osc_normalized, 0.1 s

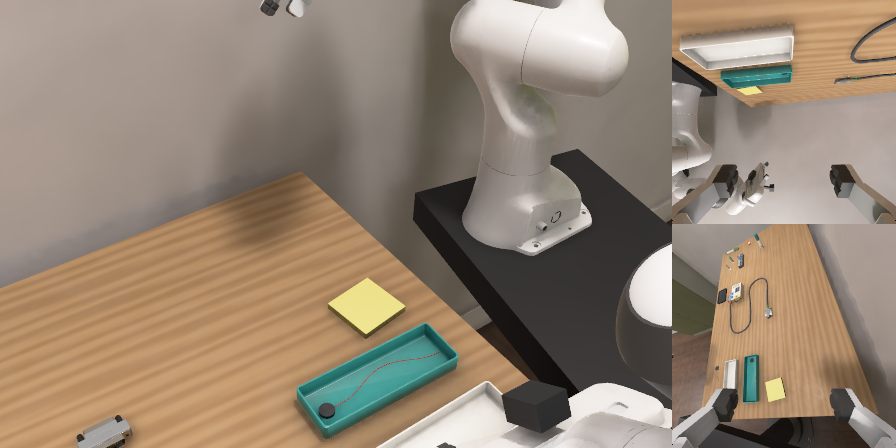R 436 -379 374, 69 30 -66, 6 -93 -37, 80. L 455 159 220, 20 -81 -55, 98 17 10, 80. Camera 715 443 756, -30 -70 -64, -92 39 0

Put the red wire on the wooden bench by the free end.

[0.000, 0.000, 0.000, 0.000, 0.000, 0.000, -1.00, -0.012, -0.043, -0.025, 0.029, -0.073, -0.028, -1.00]
